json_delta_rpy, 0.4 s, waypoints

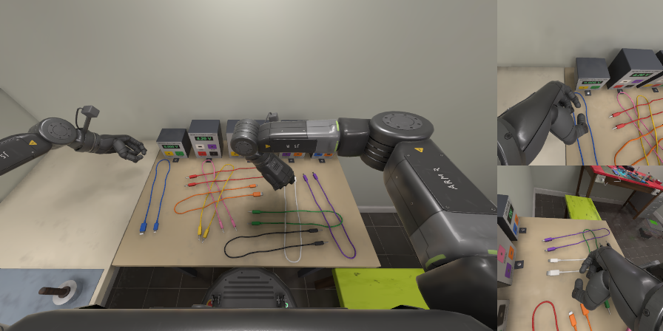R 424 -97 887, 32 -6 -95, -56 -82 -14, 4, tips 18 33 107, 18 61 108, 6 43 74, -10 40 66, -21 39 60. L 486 363 914, -16 -66 -74, -92 -16 34, 5, tips 17 -33 107, 18 -61 108, 6 -43 74, -10 -40 66, -21 -39 60. Base. Head 0 50. Camera 86 3 1384, 61 0 -79, 0 -100 0

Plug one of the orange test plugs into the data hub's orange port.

{"right": {"position": {"x": -13.9, "y": 58.4, "z": -27.8}, "rotation": {"roll": 0.6, "pitch": 5.3, "yaw": -24.7}, "grip": 0.05, "thumb": {"thumb_x": 0.0, "thumb_y": -0.1, "thumb_z": 0.0}, "index": {"index_x": 0.3, "index_y": -0.1, "index_z": -0.2}, "middle": {"middle_x": 0.0, "middle_y": 0.0, "middle_z": 0.1}, "ring": {"ring_x": 0.0, "ring_y": 0.0, "ring_z": 0.3}, "little": {"little_x": 0.2, "little_y": 0.1, "little_z": 0.0}}, "left": {"position": {"x": 0.0, "y": 0.2, "z": 0.1}, "thumb": {"thumb_x": 0.0, "thumb_y": 0.1, "thumb_z": 0.0}, "index": {"index_x": 0.3, "index_y": 0.1, "index_z": 0.4}, "middle": {"middle_x": -0.2, "middle_y": -0.3, "middle_z": -0.5}, "ring": {"ring_x": 0.0, "ring_y": 0.1, "ring_z": 0.2}, "little": {"little_x": 0.2, "little_y": -0.4, "little_z": -0.2}}, "base": {"forward": -0.2, "left": 0.1, "turn_left": 0.0}}
